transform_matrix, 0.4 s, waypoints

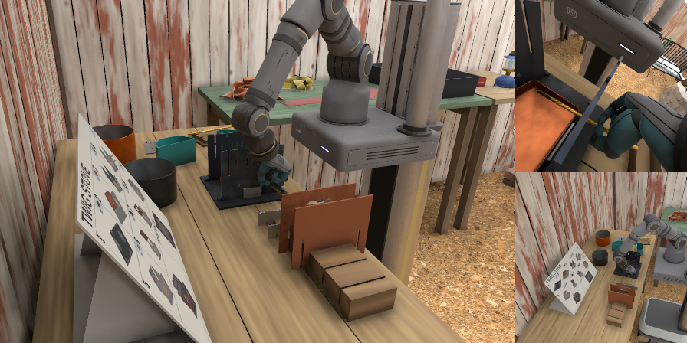R 342 143 39, 16 -26 -95, -98 5 -18, 0, tips 15 31 90, 16 44 92, 5 38 53. Base. Camera 717 997 497, -34 -85 -41, -93 36 3
matrix: -0.097 -0.982 0.164 0.342 -0.964 0.052 -0.260 0.143 0.247 -0.183 -0.952 0.039; gripper: 0.000; thumb: 0.015 0.031 0.090; index: 0.016 0.044 0.092; middle: 0.005 0.038 0.053
base: 0.000 0.000 0.000

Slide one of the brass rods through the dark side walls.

matrix: -0.097 -0.982 0.164 0.342 -0.964 0.052 -0.262 0.132 0.249 -0.183 -0.951 0.037; thumb: 0.018 0.041 0.085; index: 0.018 0.035 0.087
